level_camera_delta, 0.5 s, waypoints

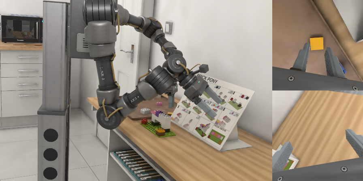R 309 314 1123, 76 63 -17, -36 19 -91, 110. L 239 509 1784, 9 99 -8, -38 -4 -93, 31. Base. Camera 566, 2 24 97, 100 -7 0

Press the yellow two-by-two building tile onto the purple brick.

R500500500 L499498501495528486469 B500500500
